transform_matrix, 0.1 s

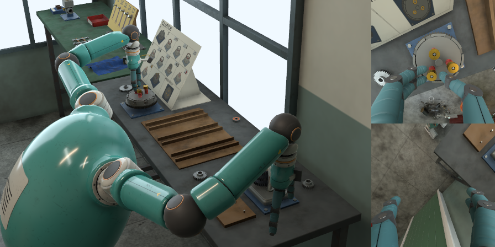R 430 -475 225, 0 1 -100, 65 76 1, 126, tips 0 -75 146, 12 74 147, -12 74 147. L 339 644 103, 0 0 -100, -35 -94 0, 23, tips 0 20 145, 12 -20 147, -12 -21 147. Base. Camera -112 -1413 1070, 27 83 -49, 94 -33 -4
right matrix: -0.756 0.654 0.005 0.430 0.654 0.756 0.010 -0.475 0.003 0.011 -1.000 0.225; gripper: 0.126; thumb: 0.000 -0.075 0.146; index: 0.012 0.074 0.147; middle: -0.012 0.074 0.147
left matrix: 0.935 -0.355 0.002 0.339 -0.355 -0.935 0.002 0.644 0.001 -0.003 -1.000 0.103; gripper: 0.023; thumb: 0.000 0.020 0.145; index: 0.012 -0.020 0.147; middle: -0.012 -0.021 0.147
base: 0.000 0.000 0.000

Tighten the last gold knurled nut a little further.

left matrix: 0.937 -0.350 0.002 0.339 -0.350 -0.937 0.002 0.644 0.001 -0.003 -1.000 0.108; gripper: 0.022; middle: -0.012 -0.020 0.146
